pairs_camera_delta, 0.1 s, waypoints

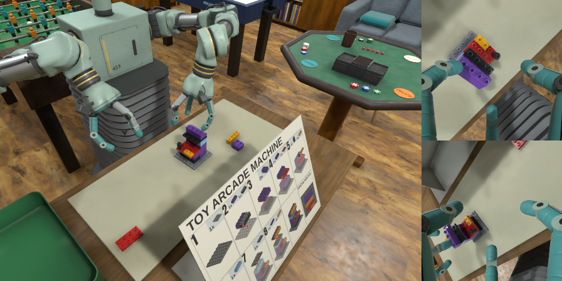R -224 -15 679, 47 80 38, -74 12 66, 87, tips 0 -52 147, 45 25 146, -44 25 147. L -67 -65 783, -29 80 53, -75 15 -65, 88, tips 0 52 147, 44 -26 147, -45 -26 147. Base. Camera 656, 5 -72 -69

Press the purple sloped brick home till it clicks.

R: position x=+1 y=+1 z=+0 rotation rx=-0.1 ry=+0.0 rz=+0.2 grip=+1 thumb thumb_x=+0 thumb_y=+0 thumb_z=+0 index index_x=+0 index_y=+0 index_z=+0 middle middle_x=+0 middle_y=+1 middle_z=+0 | L: position x=-14 y=-18 z=+16 rotation rx=+7.1 ry=+13.9 rz=+2.8 grip=+1 thumb thumb_x=+0 thumb_y=+0 thumb_z=+0 index index_x=+0 index_y=-1 index_z=+0 middle middle_x=+0 middle_y=+0 middle_z=+0 | base forward=-1 left=+0 turn_left=+0.0
